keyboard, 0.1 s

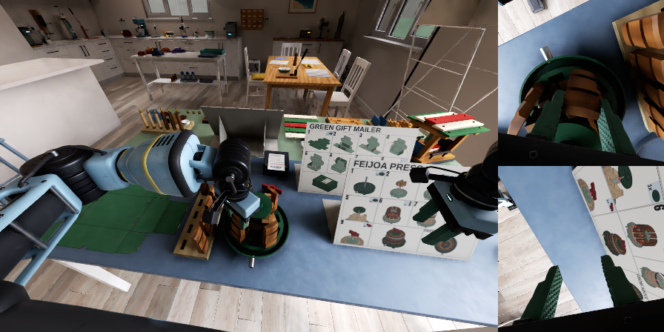R 411 367 188, 1 100 0, 33 0 94, 48. L -31 418 241, 0 100 0, -72 0 69, 39. Base. Camera 587, 0 67 74, 100 0 0

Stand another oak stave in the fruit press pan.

L> f2 w1 x13
